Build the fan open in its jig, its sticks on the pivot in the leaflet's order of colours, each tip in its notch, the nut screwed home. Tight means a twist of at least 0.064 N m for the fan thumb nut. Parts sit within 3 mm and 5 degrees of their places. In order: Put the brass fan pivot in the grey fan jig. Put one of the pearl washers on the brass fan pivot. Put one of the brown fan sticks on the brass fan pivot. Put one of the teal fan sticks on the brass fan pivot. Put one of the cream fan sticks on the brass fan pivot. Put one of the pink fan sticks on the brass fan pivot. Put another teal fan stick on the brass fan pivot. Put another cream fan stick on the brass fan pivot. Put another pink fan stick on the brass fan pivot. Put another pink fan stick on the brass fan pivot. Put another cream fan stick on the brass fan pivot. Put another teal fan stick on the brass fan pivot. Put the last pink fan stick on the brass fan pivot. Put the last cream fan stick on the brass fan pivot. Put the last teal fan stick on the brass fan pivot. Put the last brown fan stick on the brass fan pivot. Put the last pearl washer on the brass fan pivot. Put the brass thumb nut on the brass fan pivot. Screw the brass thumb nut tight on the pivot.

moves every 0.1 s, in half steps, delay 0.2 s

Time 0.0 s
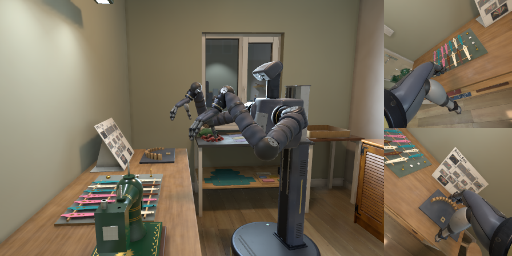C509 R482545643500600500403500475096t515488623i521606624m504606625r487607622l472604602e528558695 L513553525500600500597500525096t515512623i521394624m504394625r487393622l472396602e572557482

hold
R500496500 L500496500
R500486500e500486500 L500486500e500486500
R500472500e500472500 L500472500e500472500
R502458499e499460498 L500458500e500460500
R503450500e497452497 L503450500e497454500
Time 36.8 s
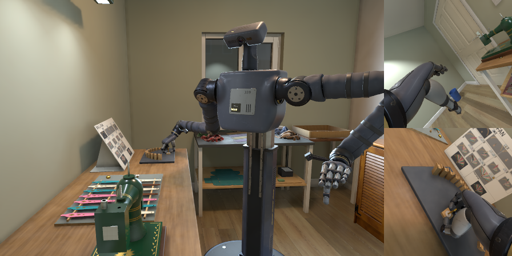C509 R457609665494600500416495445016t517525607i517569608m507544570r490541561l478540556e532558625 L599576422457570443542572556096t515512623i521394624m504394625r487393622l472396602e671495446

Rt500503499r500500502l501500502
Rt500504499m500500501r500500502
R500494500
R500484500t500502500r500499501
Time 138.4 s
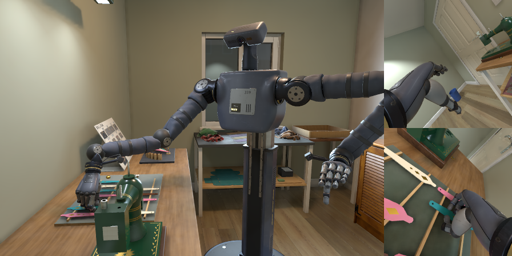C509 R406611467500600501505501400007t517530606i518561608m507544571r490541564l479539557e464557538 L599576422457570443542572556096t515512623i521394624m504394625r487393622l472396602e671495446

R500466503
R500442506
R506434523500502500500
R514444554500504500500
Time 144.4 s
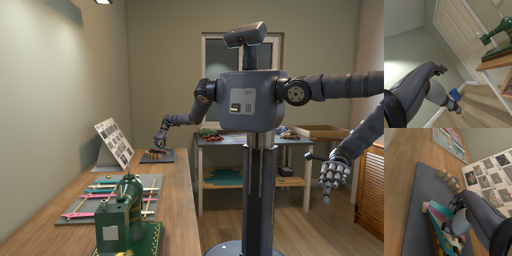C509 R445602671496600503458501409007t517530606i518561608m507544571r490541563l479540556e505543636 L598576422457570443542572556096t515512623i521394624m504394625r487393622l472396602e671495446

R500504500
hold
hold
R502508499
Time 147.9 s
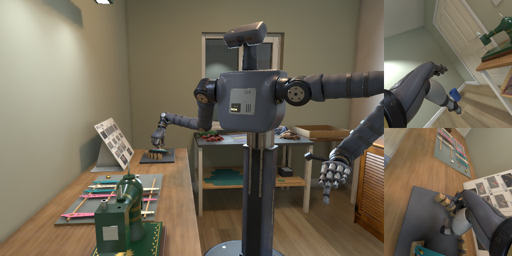C509 R445595643496600504465502406017t517524606i517570608m507544574r490540566l478539559e519554630 L598576422457570443542572556096t515512623i521394624m504394625r487393622l472396602e671495446

R500502391499492498500
R500500391497490500500e513516481
R501500392497490500500e512506493
R501502392499490498500e504510489
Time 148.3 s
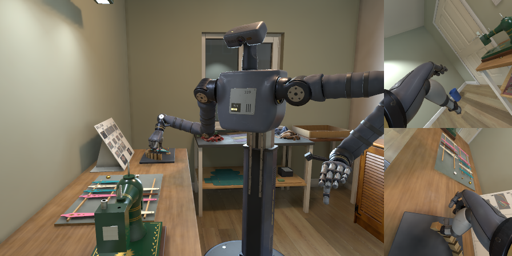C509 R446595619497600503472502404017t517524606i517570608m507544574r490540566l478539559e524562622 L598576422457570443542572556096t515512623i521394624m504394625r487393622l472396602e671495446

R501502392499490498500
R501500392499490498500
R501500392499492498500
R500500391497492500500
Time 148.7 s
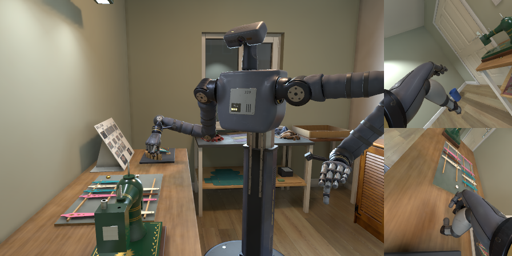C509 R446596595497600503479502402017t517524606i517570608m507544574r490540566l478539559e525564620 L599576422457570443542572556096t515512623i521394624m504394625r487393622l472396602e671495446

R499500393497490500500
R499502393499490498500e469524466
R501502392499490498500e465526461
R500500391500490500500
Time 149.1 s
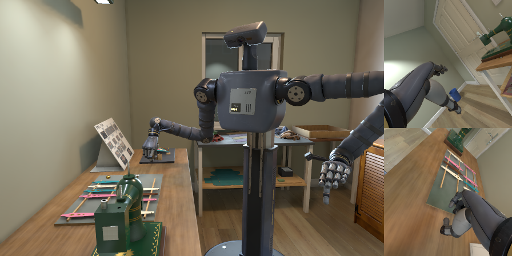C509 R446596571498600502486502401017t517524606i517570608m507544574r490540566l478539559e520569614 L599576422457570443542572556096t515512623i521394624m504394625r487393622l472396602e671495446

R501500392500490500500
R501500392499490498500
R501500392499492498500e456520448
R501500392497492500500e457520439
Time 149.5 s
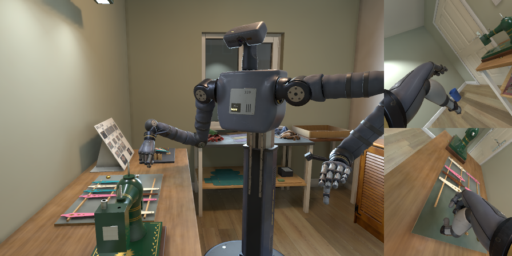C509 R446596548499600502494502400017t517524606i517570608m507544574r490540566l478539559e511573606 L598576422457570443542572556096t515512623i521394624m504394625r487393622l472396602e671495446

R501500392497490500500e456516438
R501498392500490500500e453512435
R500508403500492500500
R501528423497494500500
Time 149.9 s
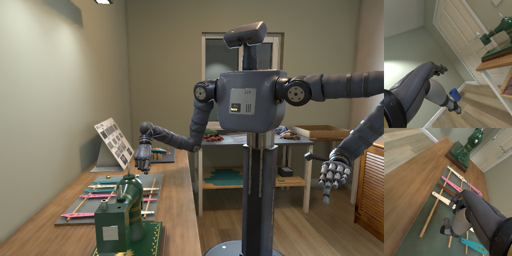C509 R446596524500600502501502400017t517524606i517570608m507544574r490540566l478539559e501577594 L598576422457570443542572556096t515512623i521394624m504394625r487393622l472396602e671495446

R501536452497496500500
R502532480
R500522497
hold
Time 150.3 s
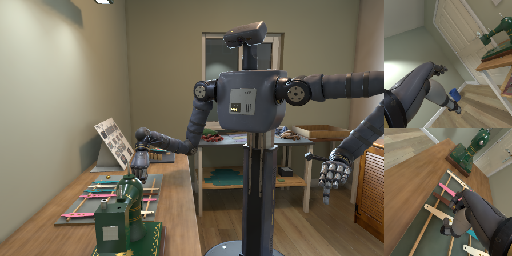C509 R446602509500600502505502400017t517524606i517570608m507544574r490540566l478539559e496579583 L598576422457570443542572556096t515512623i521394624m504394625r487393622l472396602e671495446

hold
hold
R500506500
R500516500
R501524502
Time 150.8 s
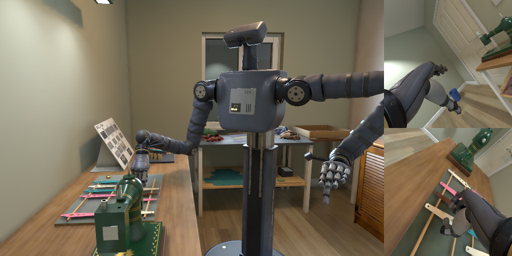C509 R446604509500600501505501400017t517524606i517570608m507544574r490540566l478539559e497579583 L598576422457570443542572556096t515512623i521394624m504394625r487393622l472396602e671495446

R503528500
R502526499
R500520500
hold
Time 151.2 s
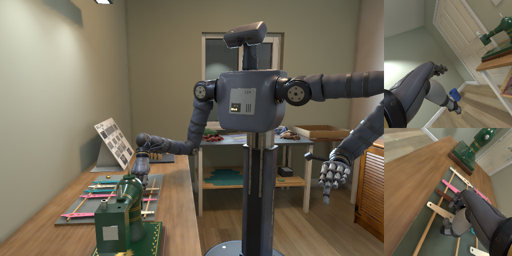C509 R446608509500600501505501400017t517524606i517570608m507544574r490540566l478539559e498580584 L598576422457570443542572556096t515512623i521394624m504394625r487393622l472396602e671495446

hold
R500500500
hold
Rt501503500i501495500
Rt501504500
Ri501494500
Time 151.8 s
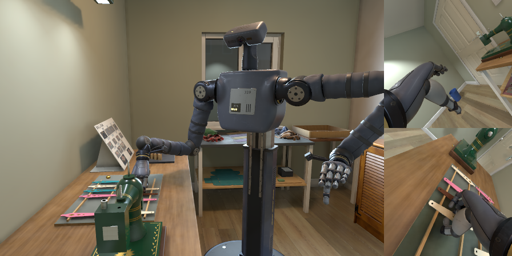C509 R446611509500600501505501400017t517524606i517570608m507544574r490540566l478539559e499580584 L598576422457570443542572556096t515512623i521394624m504394625r487393622l472396602e671495446

Rt500503500i500495500
Ri500495500
Rt500502500i500495500
Rt500499499i500499499
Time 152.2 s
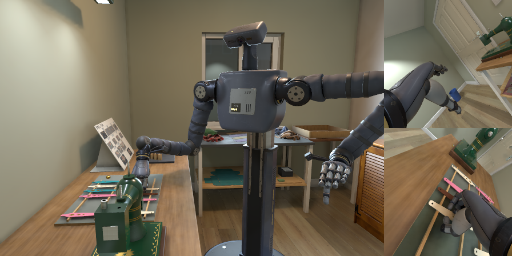C509 R446611509500600501505501400010t518528607i518563608m507544574r490540566l478539559e499580584 L598576422457570443542572556096t515512623i521394624m504394625r487393622l472396602e671495446

Rt500500499i500499499m499500499r500500499l501500499
Rm500500498r500501498
Rt500502500i500497499m500500497l501501498
Rr500500498
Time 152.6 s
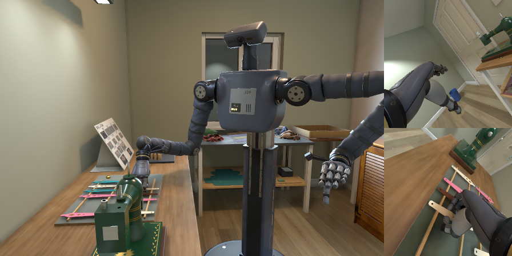C509 R446611509500600501505501400009t517528606i518561608m507544574r490540566l478539559e499580584 L599576422457570443542572556096t515512623i521394624m504394625r487393622l472396602e671495446

hold
R500500500r500500499l500500499
R500492500
R500478500
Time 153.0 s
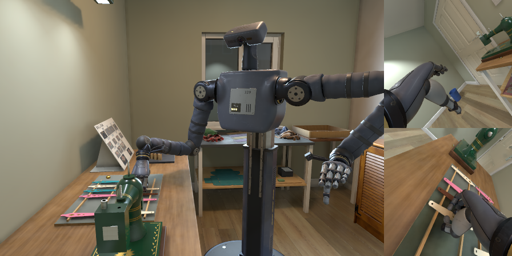C509 R446611510500600501505501400007t517529607i518560608m507544571r490540563l479540557e499580584 L599576422457570443542572556096t515512623i521394624m504394625r487393622l472396602e671495446

R500454503e491498495
R501438510e485496497
R500438537500502500500e490494519
R498450569502504499500e502490540
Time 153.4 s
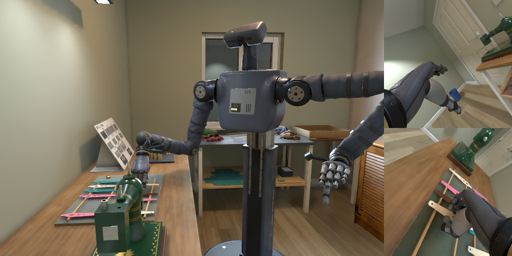C509 R447604510500600501505501400007t517529607i518560608m507544571r490541563l479540556e498579584 L598576422457570443542572556096t515512623i521394624m504394625r487393622l472396602e671495446

R499474592502504499500e519488557
R500492602500504500500e533486564
R498500606500506500500e540486563
R497502605502506499500e539484556
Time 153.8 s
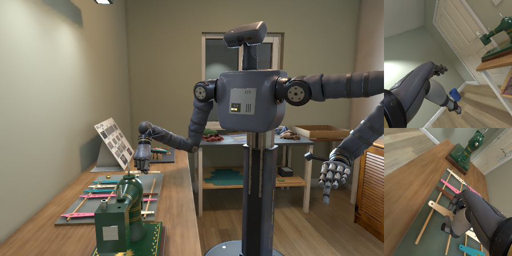C509 R446595526499600502502502400007t517529607i518560608m507544571r490541563l479540556e499578591 L598576422457570443542572556096t515512623i521394624m504394625r487393622l472396602e671495446

R498502603502504499500e538482552
R499502605500504500500e540480547
R498502606500506500500
R498502606502506499500
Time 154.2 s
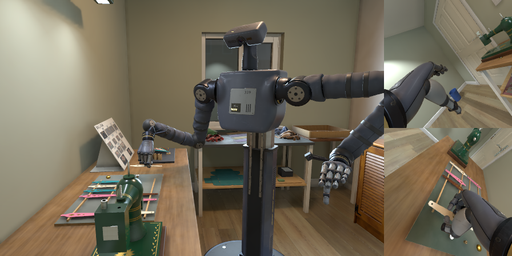C509 R446595549500600501498501400007t517529607i518560608m507544571r490541563l479540556e507574604 L598576422457570443542572556096t515512623i521394624m504394625r487393622l472396602e671495446

R497500605502506499500
R498500603502506499500
R499502605502504499500
R498502606500504500500e519480526
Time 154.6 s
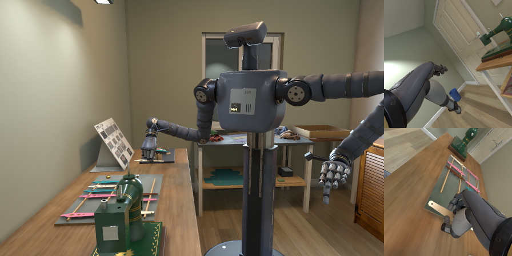C509 R445595572500600501494501400007t517529607i518560608m507544571r490541563l479540556e515569613 L598576422457570443542572556096t515512623i521394624m504394625r487393622l472396602e671495446

R497500605501506502500e514480522
R498502603503506500500e511478525
R499502605502506499500
R499500605
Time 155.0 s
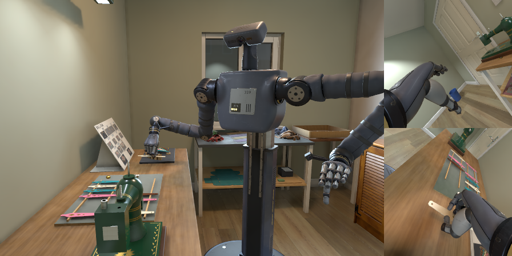C509 R445595595500600501490501401007t517529607i518560608m507544571r490541563l479540556e520565619 L598576422457570443542572556096t515512623i521394624m504394625r487393622l472396602e671495446

R498500606500504500500
R497500605503506500500
R498500603503506500500
R498500603502506499500
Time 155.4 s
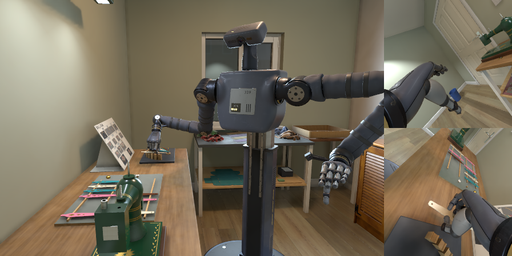C509 R445596618500600501486501401007t517529607i518560608m507544571r490541563l479540556e520559626 L598576422457570443542572556096t515512623i521394624m504394625r487393622l472396602e671495446

R499500605500506500500
R498500606501506502500
R497502605503504500500
R498502601502504499500
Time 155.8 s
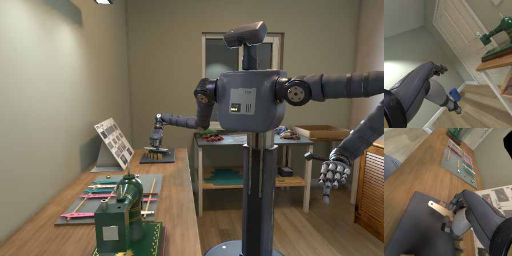C509 R445596641500600500481500402007t517529607i518560608m507544571r490541563l479540556e516552632 L598576422457570443542572556096t515512623i521394624m504394625r487393622l472396602e671495446

R498500591502504499500
R499500577503504500500
R498500554
R499500533503502500500
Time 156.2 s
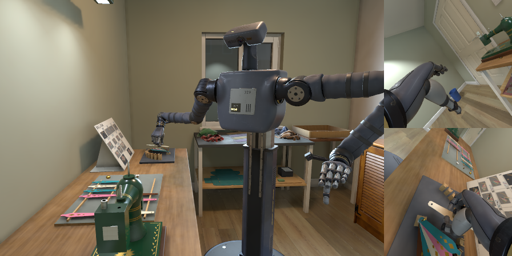C509 R444596661500600500478500402007t517529607i518560608m507544571r490541563l479540556e506542637 L598576422457570443542572556096t515512623i521394624m504394625r487393622l472396602e671495446

R500500516
hold
hold
hold
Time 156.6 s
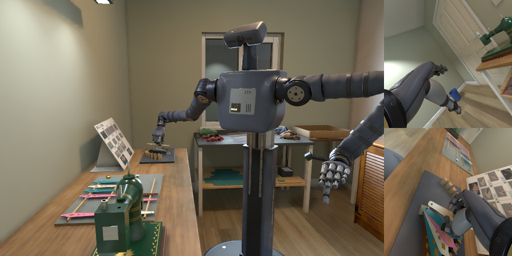C509 R444596668500600501477501403007t517529607i518560608m507544571r490541563l479540556e501538638 L598576422457570443542572556096t515512623i521394624m504394625r487393622l472396602e671495446

R500504500500500497500
R500510503500502494500
R501512504502502493500
R501512504502500493500
R501510502
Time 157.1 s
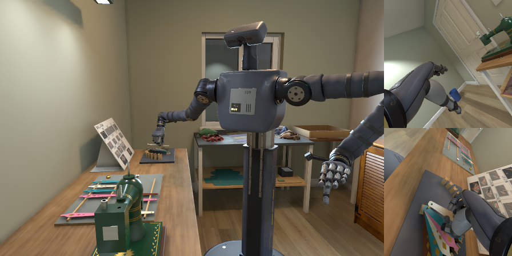C509 R444597668502600502477502403007t517529607i518560608m507544571r490541563l479540556e499537638 L599576422457570443542572556096t515512623i521394624m504394625r487393622l472396602e671495446

R500508500
R500506500
R500506500
R500508500
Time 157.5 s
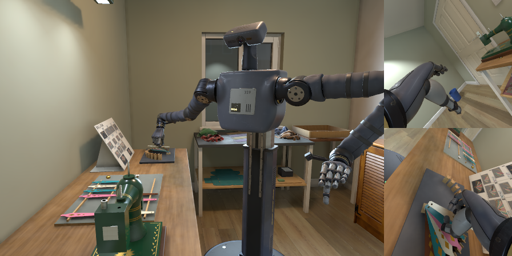C509 R445599669505600502477504403007t517529607i518560608m507544571r490541563l479540556e497537638 L598576422457570443542572556096t515512623i521394624m504394625r487393622l472396602e671495446

R500508500
R500506500
R500506500
R500506500
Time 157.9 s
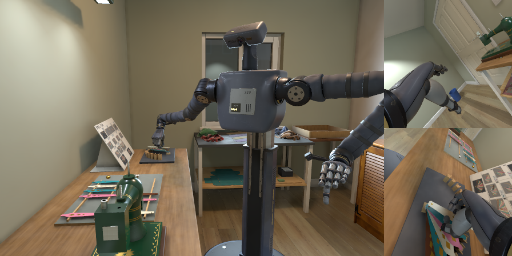C509 R445601669505600502477504403007t517529607i518560608m507544571r490541563l479540556e496537637 L598576422457570443542572556096t515512623i521394624m504394625r487393622l472396602e671495446

R500508500
R500508500
R500506500
hold
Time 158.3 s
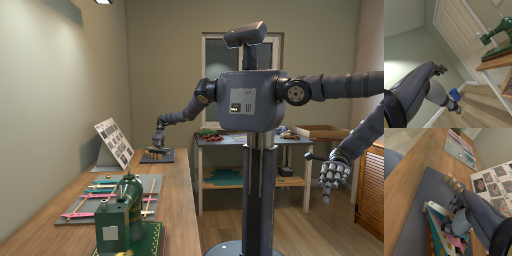C509 R445602669505600502477504403007t517529607i518560608m507544571r490541563l479540556e495537637 L598576422457570443542572556096t515512623i521394624m504394625r487393622l472396602e671495446

hold
R500500500
hold
hold
R499494498
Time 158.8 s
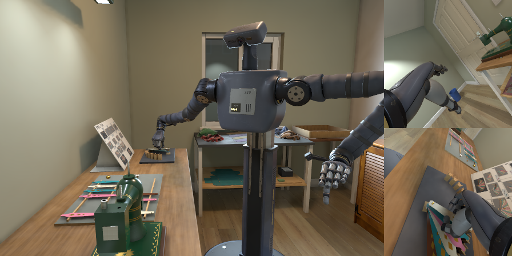C509 R445603669505600502477504403007t517529607i518560608m507544571r490541563l479540556e495537637 L598576422457570443542572556096t515512623i521394624m504394625r487393622l472396602e671495446

R499488498500500503500
hold
R502498499
R502504499
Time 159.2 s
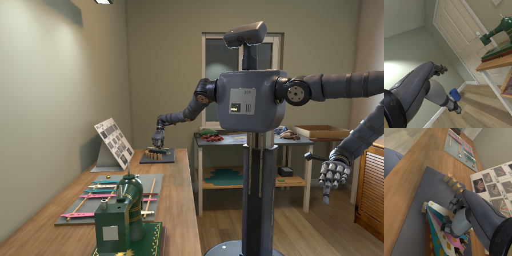C509 R444602668504600502477503403007t517529607i518560608m507544571r490541563l479540556e496538637 L598576422457570443542572556096t515512623i521394624m504394625r487393622l472396602e671495446

R500506500
R498508501
R500506500
R500504500
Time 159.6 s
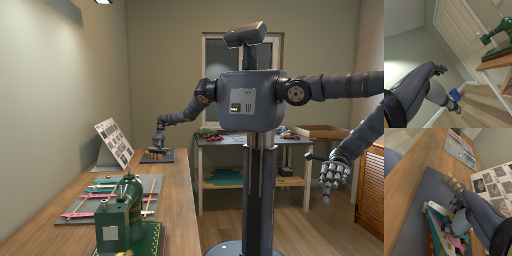C509 R444602668504600502477503403007t517529607i518560608m507544571r490541563l479540556e497538637 L598576422457570443542572556096t515512623i521394624m504394625r487393622l472396602e671495446

hold
hold
hold
R500506500
R500512500
